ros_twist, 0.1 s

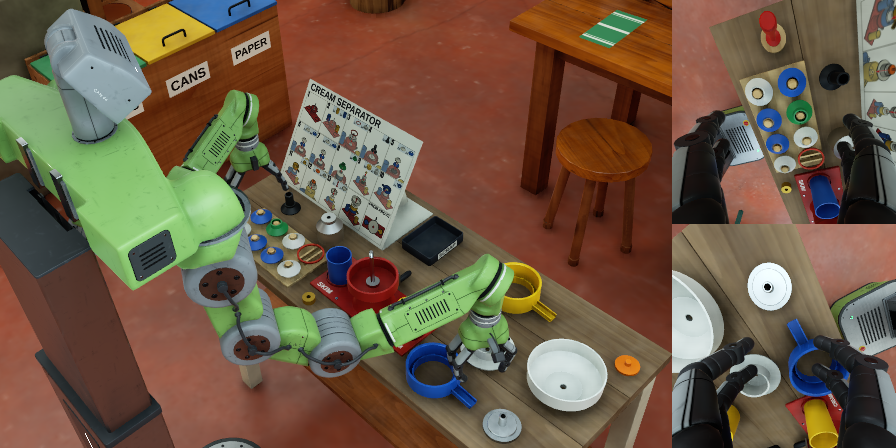R 495 -404 857, -1 1 -100, -89 46 1, 66, tips 18 -41 146, 18 41 146, -18 41 147, -18 -41 147. L 490 331 889, 0 0 -100, 96 -29 0, 126, tips 18 74 147, 18 -74 147, -18 -74 147, -18 74 147. Base. Camera -312 -1011 2174, 45 58 -68, 74 -66 -7

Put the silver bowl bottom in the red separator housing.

right_twist: {linear: {x: -0.022, y: -0.176, z: -0.084}, angular: {x: 0.00, y: -0.03, z: -0.10}}
right_gripper: {position: 0.066}
right_thumb: {thumb_x: 0.000, thumb_y: 0.000, thumb_z: 0.000}
right_index: {index_x: 0.000, index_y: 0.000, index_z: 0.000}
right_middle: {middle_x: 0.000, middle_y: 0.000, middle_z: 0.000}
right_ring: {ring_x: 0.000, ring_y: 0.000, ring_z: 0.000}
left_twist: {linear: {x: 0.000, y: -0.004, z: 0.001}, angular: {x: 0.00, y: 0.00, z: 0.00}}
left_gripper: {position: 0.126}
left_thumb: {thumb_x: 0.000, thumb_y: 0.000, thumb_z: 0.000}
left_index: {index_x: 0.000, index_y: 0.000, index_z: 0.000}
left_middle: {middle_x: 0.000, middle_y: 0.000, middle_z: 0.000}
left_ring: {ring_x: 0.000, ring_y: 0.000, ring_z: 0.000}
cmd_vel: {linear: {x: 0.000, y: 0.000}, angular: {z: 0.00}}
